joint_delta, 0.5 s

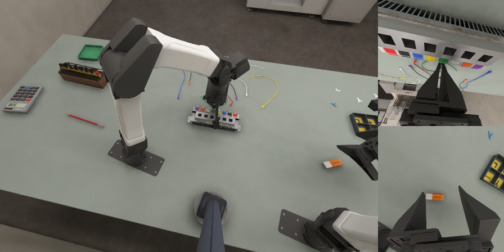R joints -25 -14 127 54 70 103, 342 -323 909, 33 22 -92, 79 -60 14, 75. L joints 36 10 114 39 108 44, 355 117 837, 42 8 -91, -20 98 0, 6. Camera -98 27 1430, 48 21 -86, 40 -92 0

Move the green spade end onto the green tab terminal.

L505499500505503508494
